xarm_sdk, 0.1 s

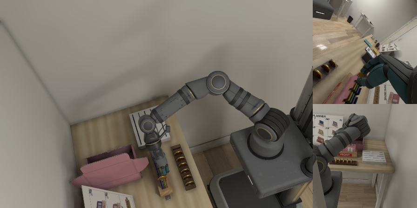R 499 -25 962, 0 8 -100, -2 100 8, 15, tips 13 26 104, 17 53 105, 5 54 105. Base. Camera 544 518 2195, -7 -57 -82, -95 28 -12
arm.set_servo_cartesian([499.4, -25.0, 962.1, 175.2, 0.2, -178.7])
arm.set_gripper_position(161)
arm.move_thumb(13.0, 25.7, 104.0)
arm.move_index(17.4, 53.3, 105.2)
arm.move_middle(5.0, 53.8, 105.4)
base.move(0.0, 0.0, 0.0)

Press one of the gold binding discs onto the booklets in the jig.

arm.set_servo_cartesian([456.6, -70.7, 948.0, 176.1, 0.1, -179.8])
arm.set_gripper_position(164)
arm.move_thumb(12.9, 25.8, 104.4)
arm.move_index(17.3, 53.8, 105.0)
arm.move_middle(4.4, 53.2, 105.3)
base.move(-0.1, 0.1, 0.0)
